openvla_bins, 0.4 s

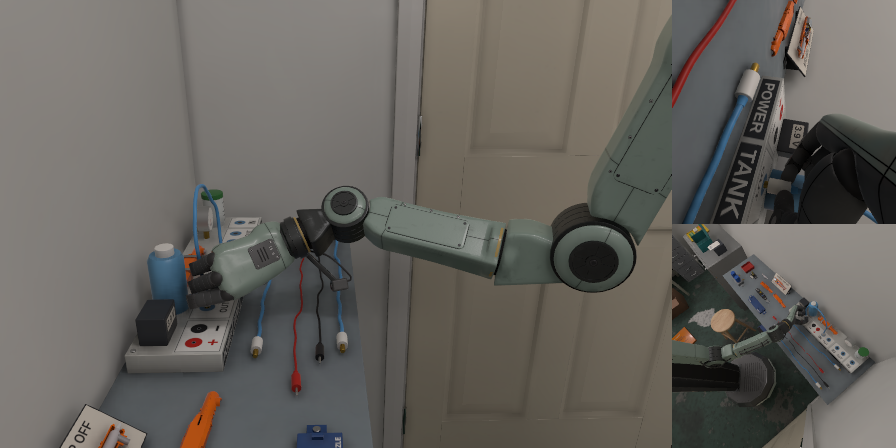R -213 109 845, -78 33 53, -48 23 -84, 1, tips 21 40 128, 25 68 130, 8 54 76, -14 52 67. Base. Camera 467, 0 -93 -37

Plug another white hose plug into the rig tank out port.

128 127 127 128 128 128 2 125 106 140 123 151 140 128 127 138 128 127 136 128 128 128
